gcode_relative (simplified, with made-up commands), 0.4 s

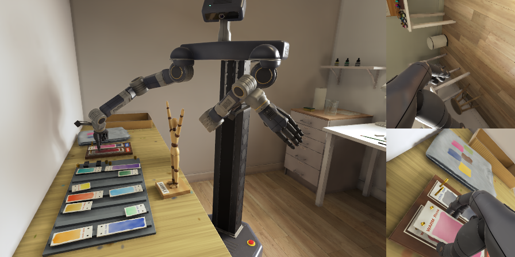R 304 -643 56, -2 -2 -100, -61 -79 3, 51, tips 15 13 125, 24 79 126, 7 79 125, -10 41 62, -21 40 56. L 199 341 276, -70 29 -65, -58 -76 29, 96, tips 15 12 123, 21 -106 124, 4 -106 125, -13 -107 122, -28 -104 102. Base. Camera 1071 516 533, -80 -53 -27, -55 83 1

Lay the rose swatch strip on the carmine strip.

T1 G91 G1 X0.1 Y0.0 Z-8.4 A0.0 B0.0 C0.0 S36.3
